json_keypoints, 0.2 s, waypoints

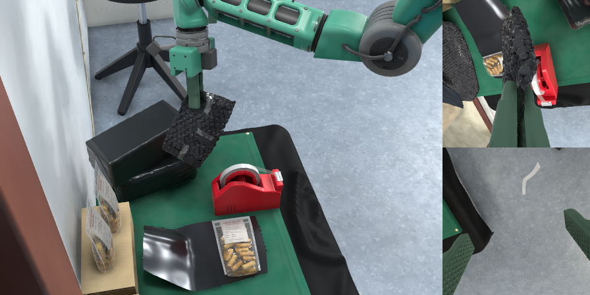R 253 -279 266, 0 0 -100, 0 -100 0, 104. L 311 162 289, 0 33 -95, -47 -84 -29, 3. Base. Camera 320 990 1005, -5 -70 -71, -100 8 -1
{"right": {"points": [252.7, -279.3, 386.0, 252.6, -217.4, 266.0, 252.7, -341.4, 266.0]}, "left": {"points": [311.4, 122.9, 402.3, 306.0, 152.4, 285.5, 316.7, 171.6, 292.1]}, "base": [0.0, 0.0, 0.000]}

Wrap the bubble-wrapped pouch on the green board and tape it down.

{"right": {"points": [252.7, -279.5, 386.1, 252.8, -217.5, 266.1, 252.8, -341.5, 266.1]}, "left": {"points": [294.6, 96.3, 399.0, 296.0, 134.1, 284.6, 309.0, 150.1, 292.2]}, "base": [-0.1, -0.2, 0.000]}
